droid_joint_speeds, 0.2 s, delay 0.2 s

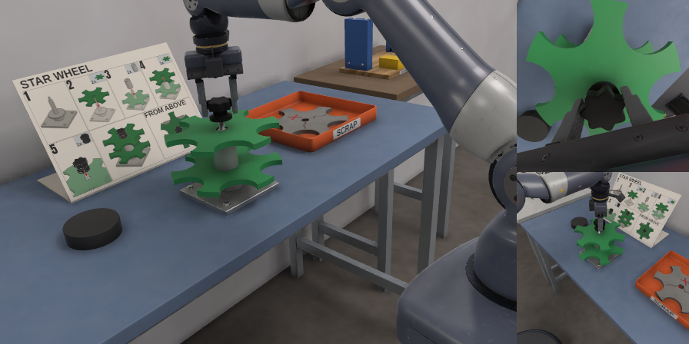R joints -11 55 35 0 90 42, 665 121 193, 0 0 -100, -50 -86 0, 51. Torso joints 517. Base. Camera -202 621 519, 75 -50 -43, -59 -80 -9

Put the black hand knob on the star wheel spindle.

[0.00, 0.00, 0.06, 0.00, -0.06, 0.00, 0.63, 0.000, 0.000, 0.000, 0.00]
